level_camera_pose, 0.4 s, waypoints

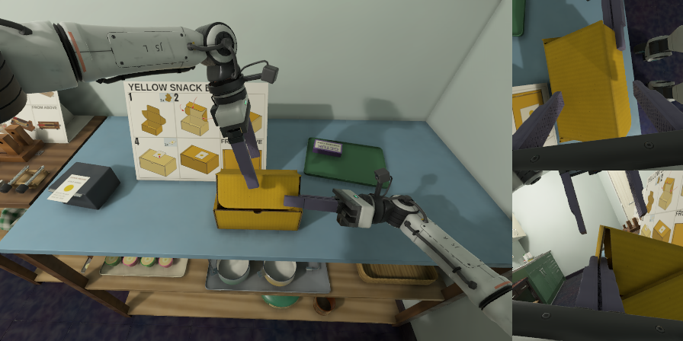R 76 428 319, -99 -7 7, 2 57 82, 2. L -6 376 377, 25 95 -17, -3 -16 -99, 108. Base. Head 3 46. Camera 560, 0 72 70, 100 0 0
R519607330401493507502557582002 L498594344525595483497484401108 B500500500 E500500

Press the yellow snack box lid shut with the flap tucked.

R519607330401493507502556583000 L500598343525595484497485401108
